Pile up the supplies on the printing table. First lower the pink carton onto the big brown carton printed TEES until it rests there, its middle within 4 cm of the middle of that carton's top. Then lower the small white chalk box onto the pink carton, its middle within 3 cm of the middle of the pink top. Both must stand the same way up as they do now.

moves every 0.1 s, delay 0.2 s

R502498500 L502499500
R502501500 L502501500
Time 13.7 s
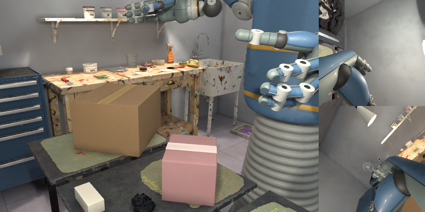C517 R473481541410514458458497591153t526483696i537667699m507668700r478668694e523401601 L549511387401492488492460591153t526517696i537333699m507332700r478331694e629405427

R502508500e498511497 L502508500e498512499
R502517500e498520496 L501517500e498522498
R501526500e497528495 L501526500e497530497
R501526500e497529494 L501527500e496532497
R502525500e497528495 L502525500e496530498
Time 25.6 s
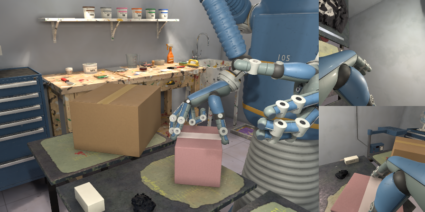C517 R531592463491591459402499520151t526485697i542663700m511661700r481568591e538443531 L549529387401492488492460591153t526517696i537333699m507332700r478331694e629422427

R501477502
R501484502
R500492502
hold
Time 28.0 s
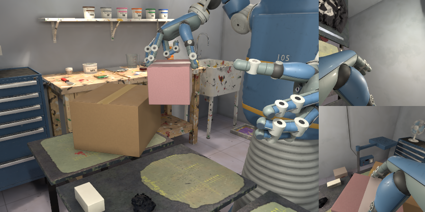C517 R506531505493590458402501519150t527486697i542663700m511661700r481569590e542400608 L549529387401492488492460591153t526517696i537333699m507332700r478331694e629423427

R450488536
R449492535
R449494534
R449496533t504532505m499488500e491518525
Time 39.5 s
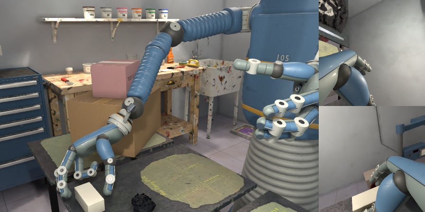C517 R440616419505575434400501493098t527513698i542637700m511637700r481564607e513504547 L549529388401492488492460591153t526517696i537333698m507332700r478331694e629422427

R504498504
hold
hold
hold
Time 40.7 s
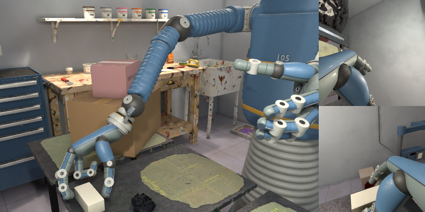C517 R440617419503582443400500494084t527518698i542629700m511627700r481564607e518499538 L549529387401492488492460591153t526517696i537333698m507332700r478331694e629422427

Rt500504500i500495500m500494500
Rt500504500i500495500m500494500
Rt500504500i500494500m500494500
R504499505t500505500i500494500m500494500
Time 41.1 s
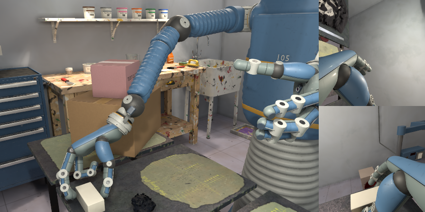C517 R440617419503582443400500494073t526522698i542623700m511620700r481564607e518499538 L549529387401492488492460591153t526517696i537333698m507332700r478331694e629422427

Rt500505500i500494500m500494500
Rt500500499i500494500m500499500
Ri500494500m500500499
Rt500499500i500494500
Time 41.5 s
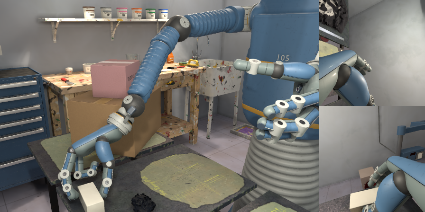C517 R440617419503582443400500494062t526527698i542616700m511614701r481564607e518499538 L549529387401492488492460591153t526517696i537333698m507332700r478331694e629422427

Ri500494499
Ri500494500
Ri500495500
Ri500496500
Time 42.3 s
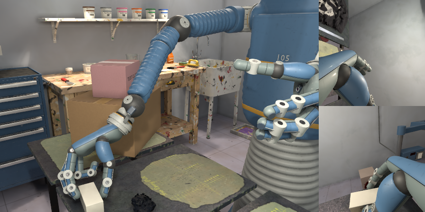C517 R440617419503582443400500494057t526525698i542602700m511614700r481564607e518499538 L549529387401492488492460591153t526517696i537333698m507332700r478331694e629422427

Rt500509499i500499499m500497499r500501498
Rt501513499i499497499m500496499r500500495
R503495505t501512498i499495498m500496499
R503488505t501512498i499493498m500495499r500500495
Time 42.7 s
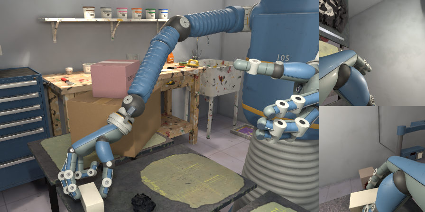C517 R440617419503582443400500494053t526528698i542601700m511613699r481565605e518499538 L549529387401492488492460591153t526517696i537333698m507332700r478331694e629422427

R502481505t501511499i499492498m500494499r500500495
R503477505m500495499r500501495
R504480505r500501496
R503487505r500501496
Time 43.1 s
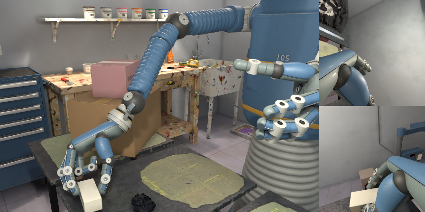C517 R440613419503582442400500495051t526529698i541600700m511611699r481565598e518497539 L549529387401492488492460591153t526517696i537333698m507332700r478331694e629422427

Rt501512498r500501496
R503499505
Rr500502497
hold
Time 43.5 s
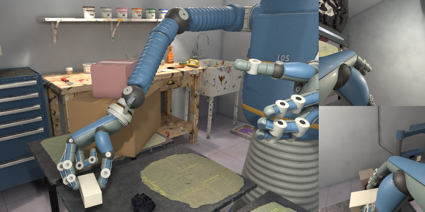C517 R440609419503582443400500494050t526529698i541600700m511611699r481566593e517492539 L549529387401492488492460591153t526517696i537333698m507332700r478331694e629422427

R503494507
R503485514r500501499
R502473524500501500500
R502462535500502500500
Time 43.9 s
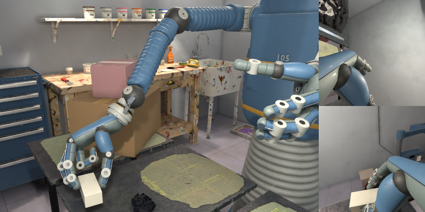C517 R441608420503582443400500494050t526529698i541600700m511611699r481568591e517491540 L549529387401492488492460591153t526517696i537333698m507332700r478331694e629422427

R504455542500503499500
R505452546501503498500
R505451547501503497500e492452534 L501498502
R504451546502503497500
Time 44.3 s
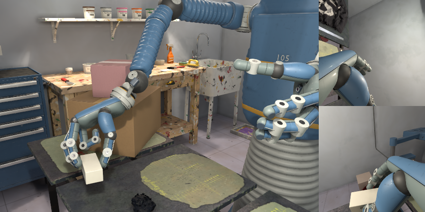C517 R441594431499581441400498498050t526529698i541600700m511611699r481569590e511477551 L549529387401492488492460591153t526517696i537333698m507332700r478331694e629422427

R504451546502503498500
R504450545502503498500
R504450545501504498500
R504449545501504498500
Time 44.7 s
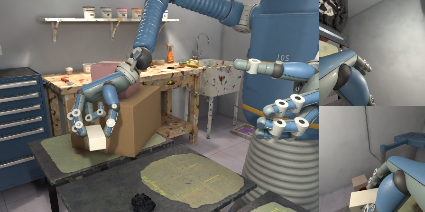C517 R442575446497581442400498504050t526529698i541600700m511611699r481569590e508458566 L549529387401492488492460591153t526517696i537333698m507332700r478331694e629422427

R504450545501505498500e511459531
R504449544502504498500e514460530
R504450545502505498500e516461530
R503450546502505499500e518462530
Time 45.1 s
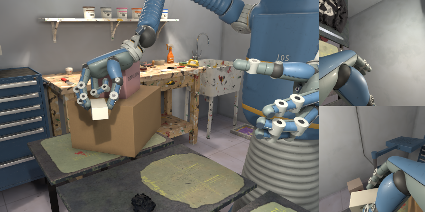C517 R443556462493581442401499510050t526529698i541600700m511611699r481569590e511441582 L549529388401492488492460591153t526517696i537333698m507332700r478331694e629422427

R504451547501505499500e520464531
R504453548501504499500e521467533
R504455550501505499500e522470535
R504457552502505499500e522473537
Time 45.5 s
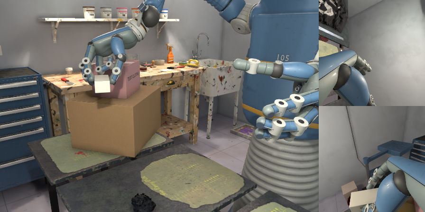C517 R444539479490581442401499517050t526529698i541600700m511611699r481569590e517426597 L549529388401492488492460591153t526517696i537333698m507332700r478331694e629422427

R504460555502505499500e522477539
R504464557501504499500e522481542
R505469559501504499500e522485544
R505475562501504499500
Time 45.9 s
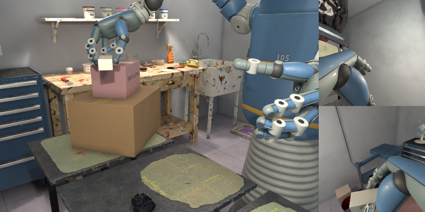C517 R445523498486581444403500523050t526529698i541600700m511611699r481569590e526416614 L549529388401492488492460591153t526517696i537333698m507332700r478331694e629422427

R505482564501504499500
R504490566
R504496559501502499500
R503500542
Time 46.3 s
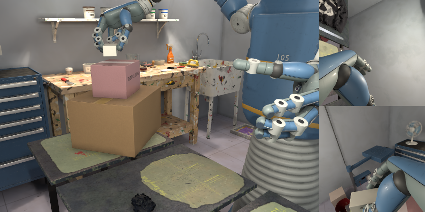C517 R446515520484581444404500527050t526529698i541600700m511611699r481569590e535412634 L549529388401492488492460591153t526517696i537333698m507332700r478331694e629422427

R503500524
R502500513
R502500510
R502499511 L502499499
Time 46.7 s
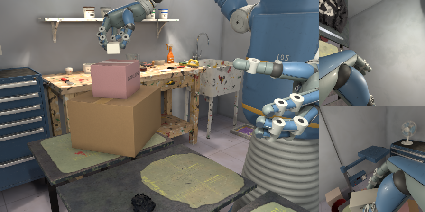C517 R447515535484581444404501528050t526529698i541600700m511611699r481569590e541414650 L549529388401492488492460591153t526517696i537333698m507332700r478331694e629423427

R503499512
R503499513
R503499512e498505505
R502498510e491521516
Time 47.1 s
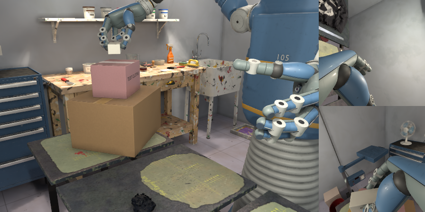C517 R447516539484582445404501528050t526529698i541600700m511611699r481569590e542414652 L549529387401492488492460591153t526517696i537333698m507332700r478331694e629423427

R502499509e482543531
R502500511e476563542
R502510516500500500500e477569541
R503522520500500500500e483559531
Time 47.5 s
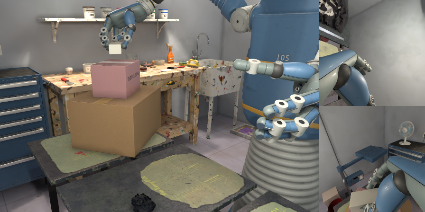C517 R448516543484582445404500529050t526529698i541600700m511611699r481569590e541421660 L549529387401492488492460591153t526517696i537333698m507332700r478331694e629423427

R503529516e488540518
R503525508e491523507
R502514501e492509498
Re494501494
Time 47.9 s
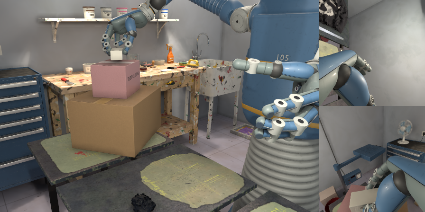C517 R448524549484582445404500529050t526529698i541600700m511611699r481569590e536443674 L549529388401493488492460591153t526517696i537333698m507332700r478331694e629423427

R502500500
hold
hold
hold
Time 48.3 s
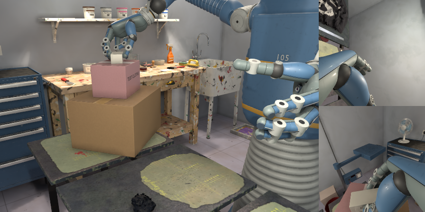C517 R448527549484582445404500529050t526529698i541600700m511611699r481569590e535446675 L549529387401492488492460591153t526517696i537333698m507332700r478331694e629423427

hold
R502497500
R503497499
hold
hold
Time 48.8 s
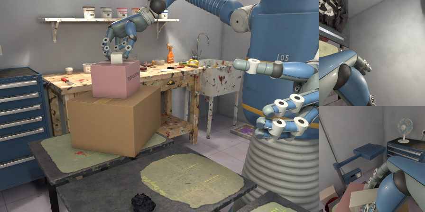C517 R448527549484582445404500529050t526529698i541600700m511611699r481569590e535446675 L549529388401492488492460591153t526517696i537333698m507332700r478331694e629423427

hold
Rt500510499i500495499m500497500
Rt500504500i500498500m500499500
Rt500499500i500501500m500501500
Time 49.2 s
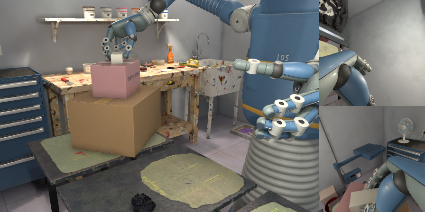C517 R448527549484582445404500529050t526529698i541600700m511611699r481569590e535445675 L549529388401492488492460591153t526517696i537333698m507332700r478331694e629423427

Rt500498500i499502500m500502500
Rt500497500i500503500m500503500
Rt500496500i500504500m500504500
Rt500492500i500516500m500510500r500498506
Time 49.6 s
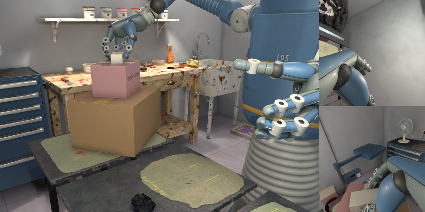C517 R448527549484582445404500529054t526527698i541602700m511613699r481569590e535445675 L549529388401492488492460591153t526517696i537333698m507332700r478331694e629423427

Rt500486500i499521500m500517500r500498508
Rt500484500i500524500m500520500r500498508
Rt500491500i500520500r500499508
Rt501499500r500498508
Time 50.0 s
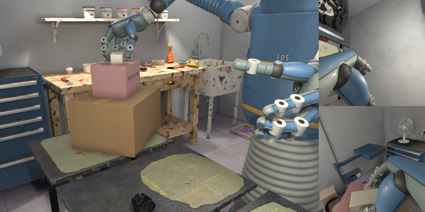C517 R448527549484582445404500529082t526516698i541621700m511627700r481567597e535445675 L549529388401492488492460591153t526517696i537333698m507332700r478331694e629423427

hold
Rt500502500r500499503
R502490500
R502479500e500499499
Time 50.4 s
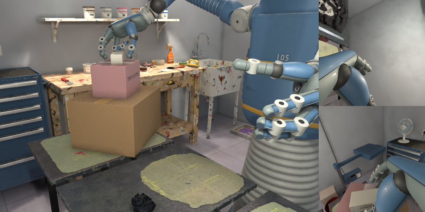C517 R448527549484582445404500529099t527512698i541637700m511637699r481565606e535445675 L549529388401492488492460591153t526517696i537333698m507332700r478331694e629423427

R502465500e498512505
R503457501e496521508
R510455503e494533512
R521458507e495540514
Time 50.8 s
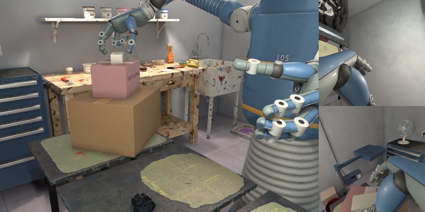C517 R448519549484582445404500529099t526512698i541637700m511637699r481564606e536447676 L549529387401492488492460591153t526517696i537333698m507332700r478331694e629423427

R534468511e496551518
R544478515e498555517
R549486516e499554514
R549488516e500547510
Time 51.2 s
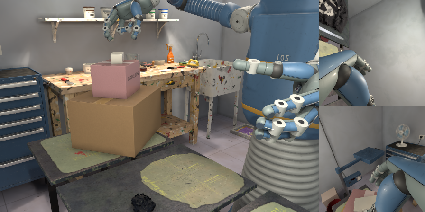C517 R456505552483582446404500529099t526512698i541637700m511637699r481564606e535462682 L549529388401492488492460591153t526517696i537333698m507332700r478331694e629423427

R543490514
R535491511
R523494507
hold
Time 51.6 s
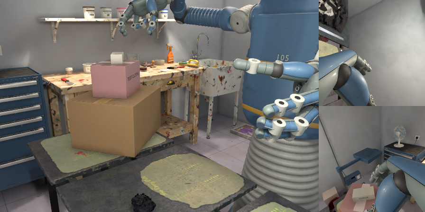C517 R472501557482581445405499530099t526512698i541637700m511637699r481564606e535481687 L549529388401492488492460591153t526517696i537333698m507332700r478331694e629423427

hold
hold
hold
hold
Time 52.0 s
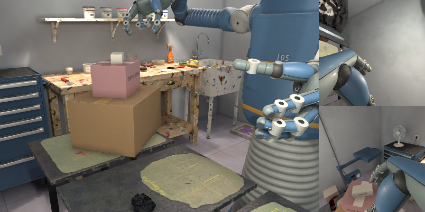C517 R476501559483582445404500529099t526512698i541637700m511637699r481564606e536484688 L549529388401492488492460591153t526517696i537333698m507332700r478331694e629423427

hold
hold
R503497499
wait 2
R502498499
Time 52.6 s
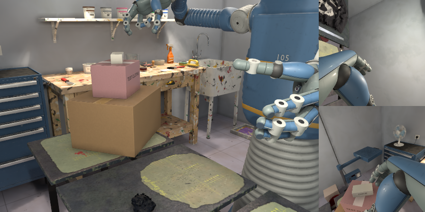C517 R476501559484582445404500529099t526512698i541637700m511637699r481564606e536484688 L549529388401492488492460591153t526517696i537333698m507332700r478331694e629423427

hold
hold
hold
hold
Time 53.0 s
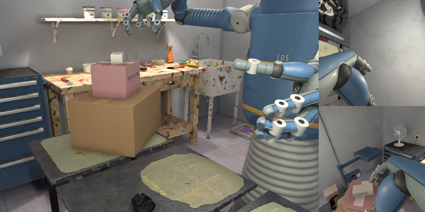C517 R476500558484582445404500529099t526512698i541637700m511637699r481564606e536483688 L549529388401492488492460591153t526517696i537333698m507332700r478331694e629423427

hold
hold
hold
hold
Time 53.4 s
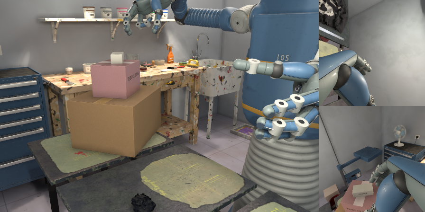C517 R476501558484582445404500529099t526512698i541637700m511637699r481564606e536483688 L549529388401492488492460591153t526517696i537333698m507332700r478331694e629423427

hold
hold
hold
hold
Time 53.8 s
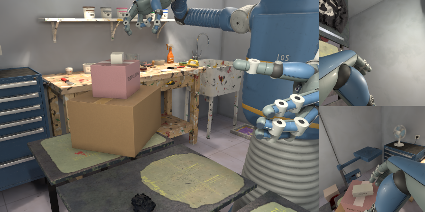C517 R476501558484582445404500529099t526512698i541637700m511637699r481564606e536483688 L549529388401492488492460591153t526517696i537333698m507332700r478331694e629423427

done
